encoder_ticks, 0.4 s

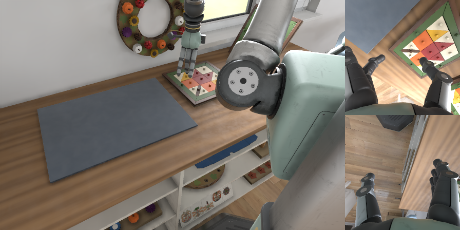R joints 144 31 -115 119 -73 42 113, 424 -139 247, -1 -1 -100, 47 88 -1, 126, tips 0 -75 145, 23 74 147, 0 74 147, -23 74 147. L joints 135 -18 116 116 62 33 -7, 442 414 174, 1 -1 -100, 100 -2 1, 79, tips 0 49 145, 23 -103 129, 0 -48 147, -23 -99 132. Torso joints 675. Base. Camera -406 294 646, 73 16 -67, 24 -97 3
3684,2401,736,3407,1223,2524,3330,126,0,-75,145,23,74,147,0,74,147,-23,74,147,3579,1845,3369,3362,2757,2422,1965,79,0,49,145,23,-103,129,0,-48,147,-23,-99,132,675,0,0,2048

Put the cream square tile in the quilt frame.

done
